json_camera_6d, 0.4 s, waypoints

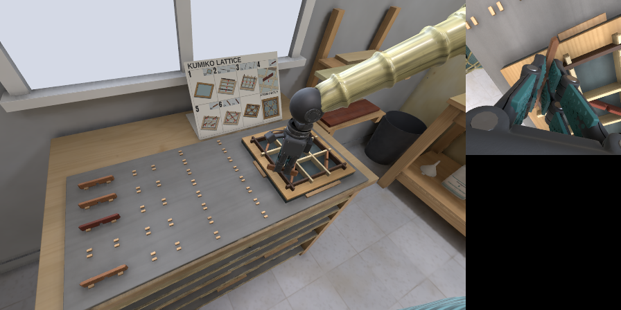R 162 39 698, -9 69 72, 25 -68 69, 7. Base. Camera 621, 8 -69 -72
{"arm": {"position": [0.162, 0.039, 0.698], "rotation": [-0.964, -0.243, 0.108, 0.249, -0.683, 0.687], "gripper": 0.007}, "base": [0.000, 0.000, 0.000]}

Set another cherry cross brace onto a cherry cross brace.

{"arm": {"position": [0.215, 0.035, 0.733], "rotation": [-0.945, -0.283, 0.166, 0.318, -0.665, 0.676], "gripper": 0.000}, "base": [0.000, 0.000, 0.000]}
